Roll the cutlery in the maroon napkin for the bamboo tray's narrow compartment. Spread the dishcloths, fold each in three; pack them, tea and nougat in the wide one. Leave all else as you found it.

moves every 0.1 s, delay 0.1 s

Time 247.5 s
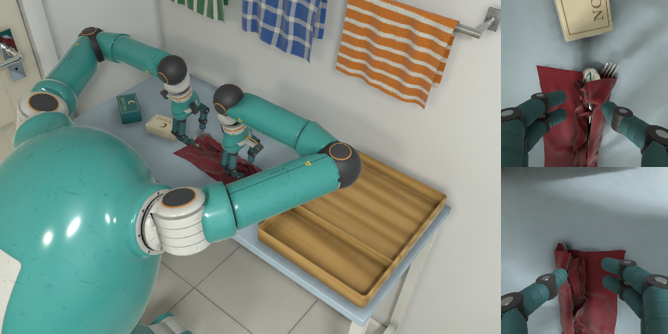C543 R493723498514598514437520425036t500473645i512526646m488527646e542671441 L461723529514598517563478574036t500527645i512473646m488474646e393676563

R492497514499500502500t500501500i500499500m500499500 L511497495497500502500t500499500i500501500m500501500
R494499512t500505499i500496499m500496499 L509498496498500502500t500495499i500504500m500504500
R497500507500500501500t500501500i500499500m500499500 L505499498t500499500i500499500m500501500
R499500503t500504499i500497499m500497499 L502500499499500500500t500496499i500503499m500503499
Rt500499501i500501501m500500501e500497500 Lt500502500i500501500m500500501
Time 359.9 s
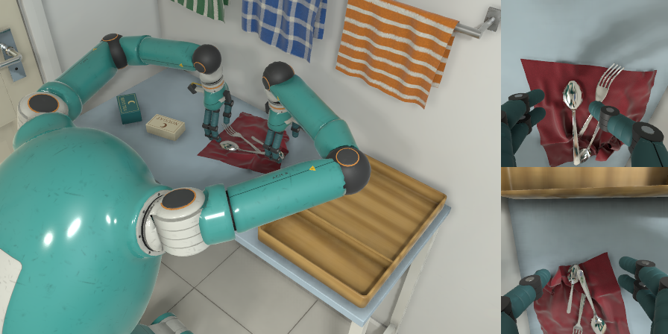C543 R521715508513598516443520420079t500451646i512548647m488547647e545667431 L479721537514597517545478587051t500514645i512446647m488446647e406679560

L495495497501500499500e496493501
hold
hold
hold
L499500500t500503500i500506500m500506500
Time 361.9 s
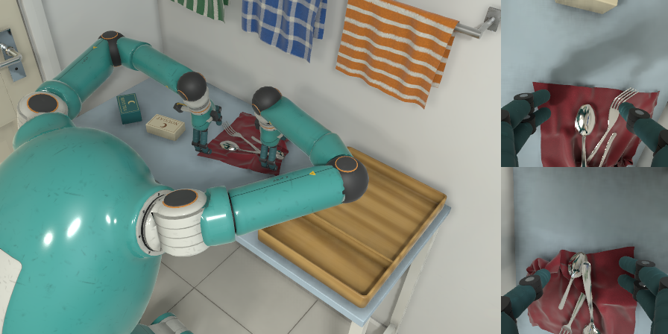C543 R516730517515593535465538414079t500451646i512548647m488547647e546675432 L471731534514593534536463586079t500549645i512452647m488453647e405677561

R500507500 L500505500
R500504500 L500502500
R500502500 L500501500
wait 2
R499502498 L499501500500501500500
R497502496500501500500m500501500 L499501499
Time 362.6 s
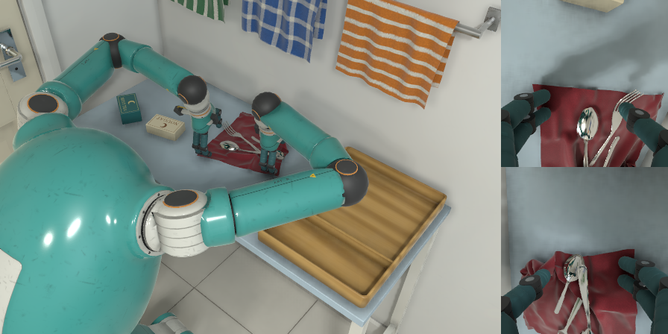C543 R516732517515593535465538414079t500451646i512547647m488547647e546676432 L471732534514593534536463586079t500549645i512453647m488453647e405678561

R496501494500503500500 L498501498501502500500
R495501492500503500500i500502500m500502500 L497501497501503500500
R495501491500503500500 L497501497500504500500i500499499
R495501491500504500500i500503500 L497501497500504500500
R494501491500504500500m500503500 L497500498500503500500i500498499
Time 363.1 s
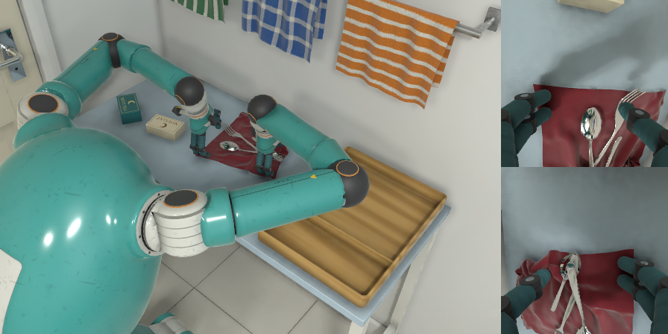C543 R514732514516593534461538416078t500451646i512546647m488546647e546676431 L470732532515593534540463584078t500549645i512453647m488454647e404678561

R494501491500503500500 L497500498500503500500i500499500m500497500
R495501491500503500500i500503500 L497500497500503500500
R495501491500503500500i500504500m500503500 L497500497500503500500
R495501491500503500500 L497500497500503500500
R495501491500504500500m500503500 L497501497500503500500m500497499
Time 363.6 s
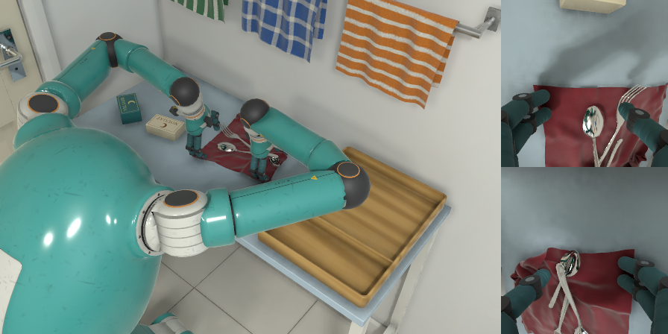C543 R511732509518593533456538419079t500451646i512547647m488547647e547676430 L468732531517593533545463581079t500549645i512452646m488453647e403678561

R494501491500504500500m500503500 L497501497500504500500
R494501491500503500500 L497500497500504500500
R494502491500503500500 L497500497500503500500m500497500
R495502491499503499500 L498500497500503500500
R495502491499503500500 L498500497500503500500
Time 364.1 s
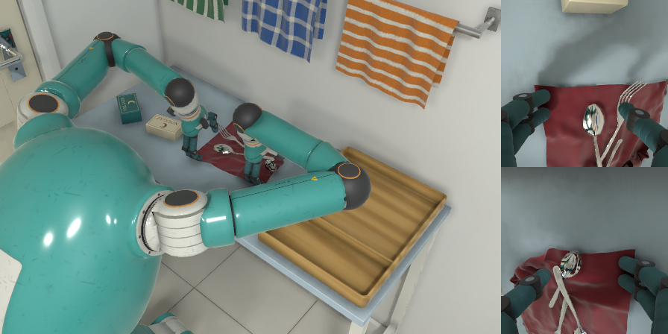C543 R508732504520592533451538422079t500451646i512547647m488548647e547676429 L467732529520593531550463578080t500549645i512453646m488452646e401678562

R494501491500504500500 L497501497500503500500
R494501490500504500500m500503500e499496501 L497501497500503500500m500499501
R494501491500503500500i500504500 L497501497500503500500
R494501491500503500500 L497501497500503500500
R495502491500503500500 L497501498501503500500
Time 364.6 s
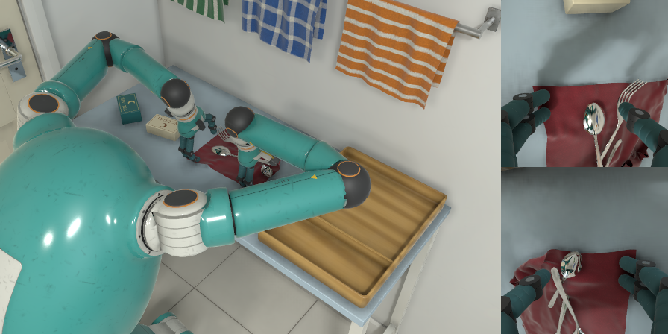C543 R505731499522593531446538425080t500451646i512548647m488548647e547675429 L465732527522593530554463575079t500549645i512453646m488453647e400678562

R494502491500503500500 L497501498501504500500
R494502491499504500500i500503500 L496501497500503500500
R495502492499503500500 L497501497500503500500
R496501492500502499500 L498501498500503500500
R496501493500502499500 L498501498500502500500
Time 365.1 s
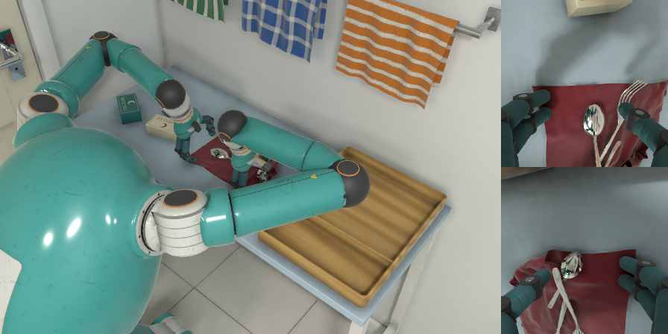C543 R502732495524593529442537428080t500451646i512548647m488548647e547675430 L464732526524593529559463572079t500549645i512453646m488453647e398678562

R497501496500502500500m500502500 Lm500496500
R499502498i500502500 L499501500500501500500
L500501500
hold
hold
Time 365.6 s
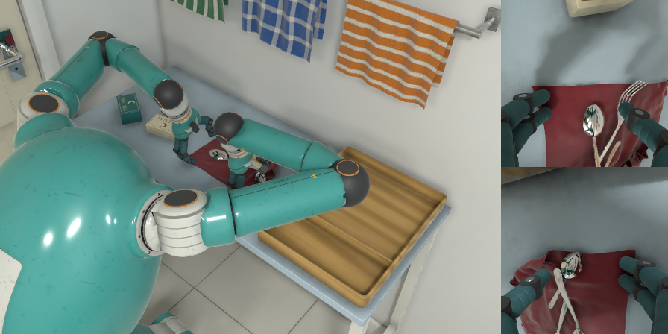C543 R501732493524593529440538430080t500451646i512548647m488548647e546676430 L463732525524593528561463570079t500549645i512453646m488453647e397678563

R500495500498500501500t500504500i500497500m500497500 L501494501500500501500t500496500i500505500m500502500
R501488501497500502500t500511500i500488500m500488500 L501488501498500502500t500488500i500513500m500511500
R503483504496500503500i500488500 L503483502496500503500m500511500
R503482505495500505500t500509500i500488500m500488500 L504481504496500504500t500490500i500512500m500512500
R505484508495500505500t500511500i500488500m500488500 L507483505496502505500t500489500i500512500m500512500
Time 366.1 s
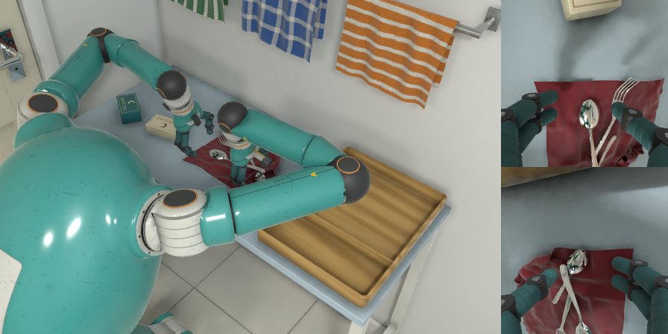C543 R501726494521595524439531428060t500461646i512538647m488538647e546673430 L464727526521595524562468572059t500538645i512463646m488462647e397676563

R507488510495500505500t500503500i500498500m500498500 L509487505495504505500t500489500i500511500m500512500
R510489513495500505500t500507498i500495499m500495499 L512489506495505505500t500496499i500502500m500503499e504492499
R512490516495500504500t500501500i500499500m500499500 L514490506495505505500t500489497i500508498m500509498
R515492518495500504500t500505499i500496499m500496499e497496508 L517491506495505505500t500498500i500501500m500503500
R517494520495500505500t500502500i500498500m500498500e496497510 L520493507496505505500t500490498i500508499m500509499
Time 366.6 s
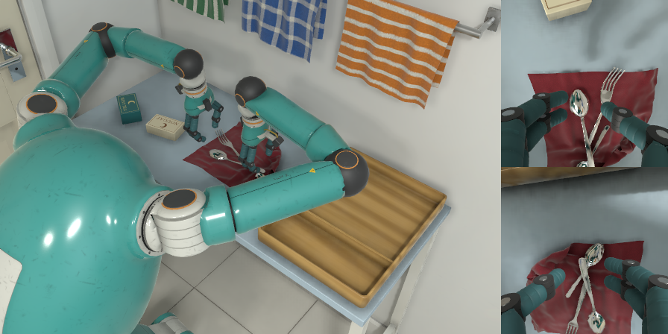C543 R506720500512598514436518425045t500469645i512530646m488530646e545670432 L470720528512598514570481569034t500525644i512475646m488474646e400671562

R517496521495500504500t500503500i500498500m500498500e496498511 L520495507496505505500t500501502i500500501m500500501
R517498519496500503500t500506499i500495500m500495500e495500513 L519497506496504504500t500495499i500504499m500504499
R514498516497500503500t500501500i500499500m500499500 L516498505497503503500t500504502i500497501m500497501
R510499512498500502500t500499501 L512500504498502502500t500503501i500498501
R505499507t500497501 L506500502499501501500
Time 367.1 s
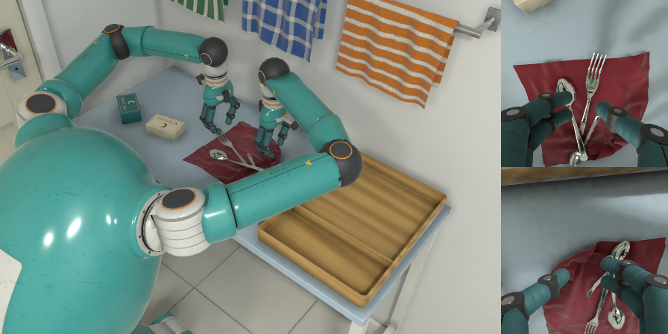C543 R515718510505600505435507424036t500474645i512527646m488526646e543670438 L480718532505600506577492564028t500523645i512477646m488477646e409671559

hold
R500500500
L500500500
R500501500t500504500i500497501m500497501 Lt500504500i500496500m500496500
R499502504t500512500i500489501m500489501 L500500501499499501500t500512500i500488500m500488500
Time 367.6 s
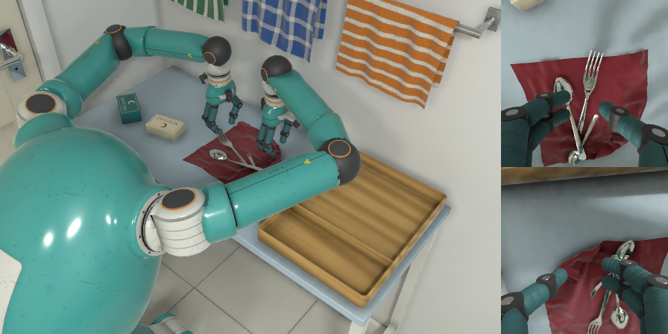C543 R516718511505600505435507424039t500471646i512528646m488527646e543670440 L480718532504600505577493564033t500525646i512476647m488475647e410671558

R499504507499500501500t500512500i500489500m500489500 L499501503498498503500t500516500i500484500m500484500
R498506511t500512500i500487500m500487500 L499502505496497504500
R498508513498500501500t500503499i500497499m500497499 L499503505495495505500
R498509513t500506498i500495498m500495498 L499505506494495505500
R498510513499501501500t500501500i500499500m500499500 L499507506494495505500
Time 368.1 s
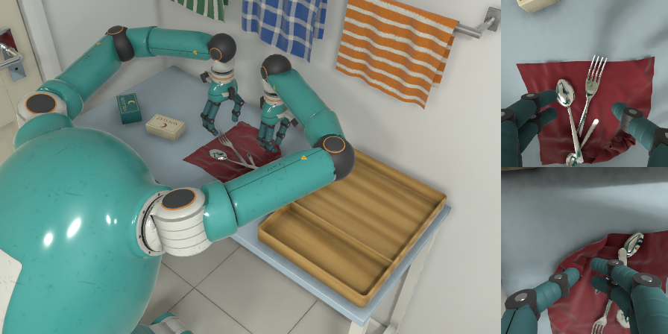C543 R515721517503600503435504424013t500485645i512515646m488515646e541671444 L480719534498600499573503568064t500541646i512460647m488460647e411672558

R498511512499501502500t500504499i500496499m500496499 L499508506495495505500
R498511511499500502500t500507498i500494499m500494499 L500508505495496505500
R498511510499500501500t500501501i500498501m500498501 L500509506495496505500
R498511510499500501500t500500501i500500501m500500501 L500510506494495505500
R498512509t500503499i500497499m500497499 L500512506494497505500
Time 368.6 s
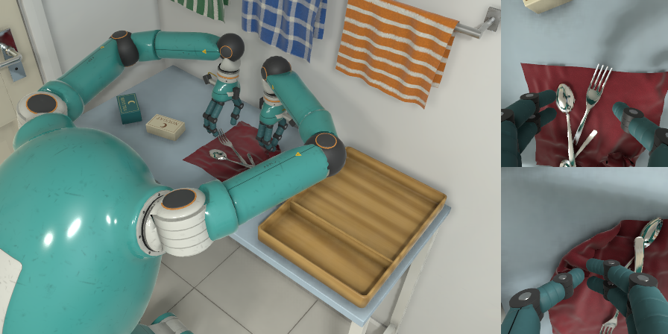C543 R514727523500600500435501424003t500490644i512511646m488510646e537675450 L479723537488599488566517573065t500542646i512460647m488459647e413675557

R498513508t500499501i500499500m500500501 L501513506494499505500
R498513506t500498501m500500501 L501513505495499505500
R499512503i500501501 L501514504496499504500
R500509501 L500513501497500502500
R500507500 L499510500
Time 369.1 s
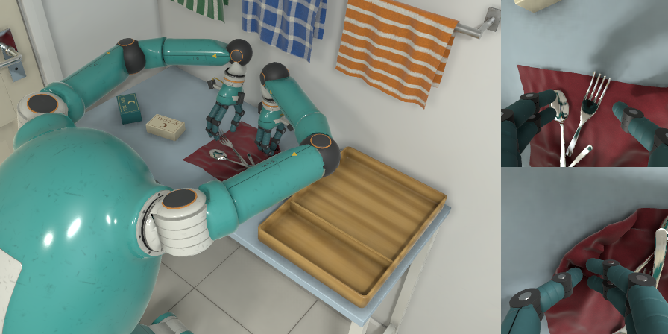C543 R513734526500600500435500424005t500489645i512510646m488510647e535678454 L479730539480595477562530573065t500542646i512460647m488459647e417680556

hold
L500501500
R500500500
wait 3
R500501500
hold
hold
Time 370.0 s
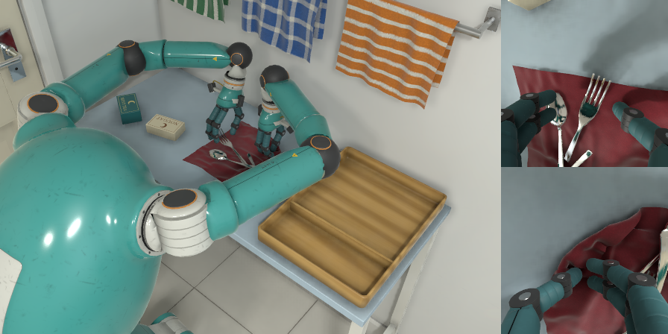C543 R513735526500600500435500424005t500489645i512510647m488510647e535679454 L479732539480595477562530572065t500542646i512460647m488459647e417681556

hold
hold
R500501500
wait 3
R500501500
hold
hold
R503501500m500500499 L499500499
R506501500i500501500 L498500498
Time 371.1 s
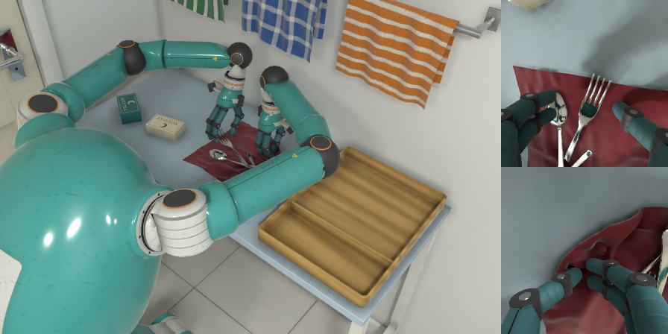C543 R513736526500600500435500424005t500489645i512510647m488510647e535680454 L479732539480595477562530572065t500542646i512460647m488459647e417681556

R510501500 L498501496
R512501500 L497501495
R513500501 L496500495
R513500501 L496500496
R512500500t500498500 L497500496
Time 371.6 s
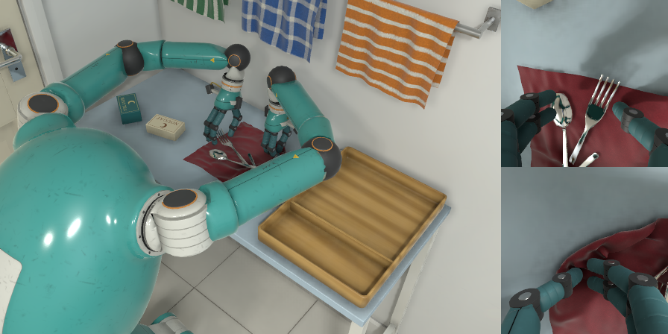C543 R518736526500600500435500424005t500489645i512511647m488510646e536680453 L478732537480595477562530572065t500542646i512460647m488459647e415681556

R512500500 L497500495
R512501501 L497500495500500501500
R512500501t500499501 L497500495
R513500500 L496500495
R513500500t500501500i500498500m500499500 L496500496
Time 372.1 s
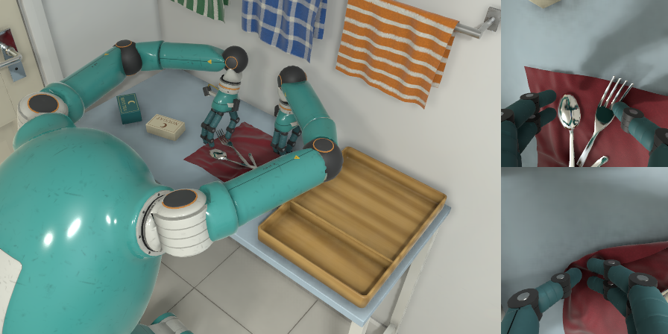C543 R525736526500600500435500424006t500488645i512511647m488510646e537680452 L476732534480595477562531572065t500542646i512460647m488459647e414682557

R511501501t500505498i500495499m500496499 L497500496
R510501501t500505498 L498500496
R508500500t500503499i500497499 L498500497
R506500500m500499500 L498500498
Rt500499501
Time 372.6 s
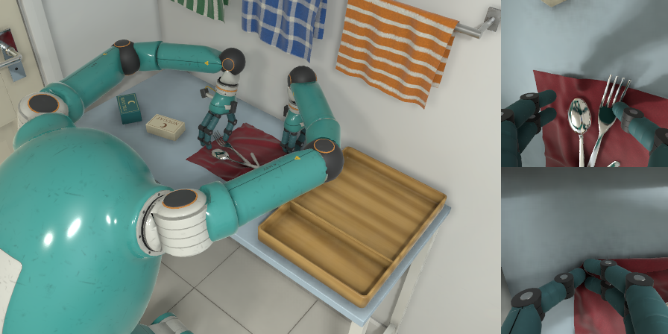C543 R531736527500600500435500424000t500493644i512507646m488507645e537680451 L474732532480595477562531572065t500542646i512460647m488459647e413682558

Rt500498501i500501501m500501501
hold
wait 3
R501494499 L502499502
R502488497 L504498505499500500500
R503486494 L505497507
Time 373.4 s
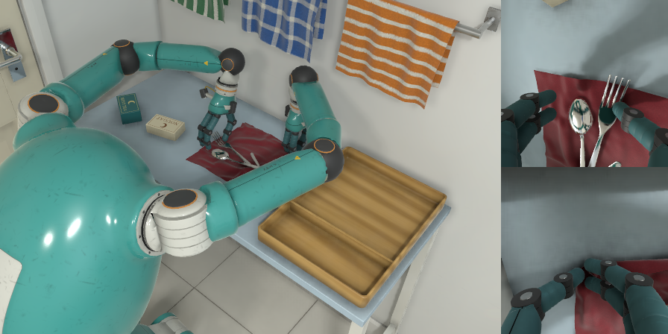C543 R531735526500600500435500424000t500491645i512508647m488508646e537679451 L474732532479595477562531572065t500542646i512460647m488459647e413682557

R502487492t500497501i500503500m500503500 L504496508
R501492490 L502496507
R500497487 L500498506
R497500484i500501500 L497499506
R495500482 L495499506
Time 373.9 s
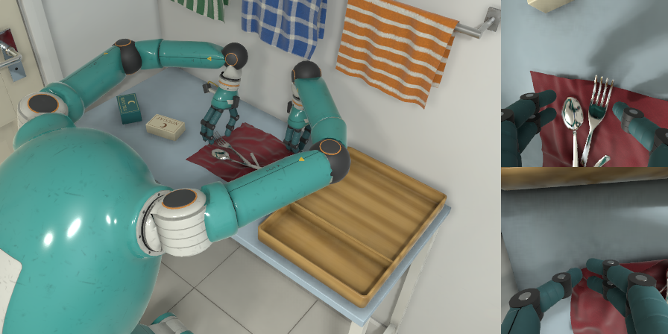C543 R532729522500600500435500424005t500489645i512510647m488510646e540676446 L476731536479595476562531572065t500542646i512460647m488459647e414681557

R492500480499499500500 L493499507
R490500478 L492499508
R489500476500500500500 L491499508
R489500476 L490499508
R488500476 L490500507
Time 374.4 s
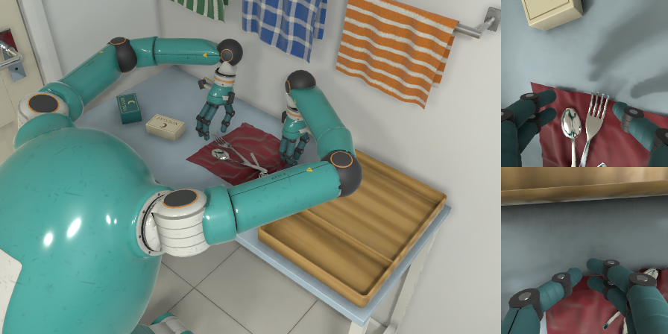C543 R528730510500600500435501424005t500488645i512511647m488510646e544676436 L472730540480595476562531572065t500542646i512460647m488459647e410680559

R487500476 L491500507
R487500477e504495485 L493500506
R488500479 L494500505
R488500481 L494500502
R489500484 L495500499
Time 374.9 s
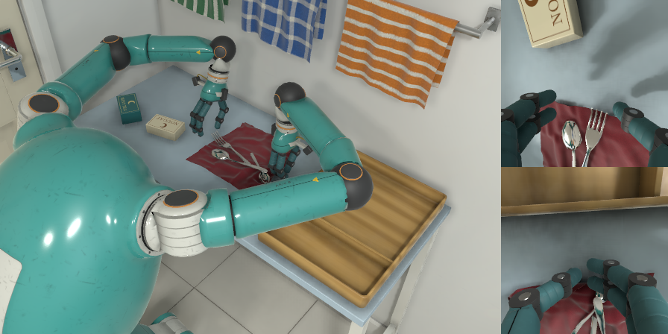C543 R521729497501600501435501424005t500488645i512511647m488510646e547674426 L467730544480595476562531572065t500542646i512460647m488459647e405680561

R491500487 L494500497
R492502490 L492500496
R493508494 L492501494
R494514497 L493501493
R496514498 L495500495
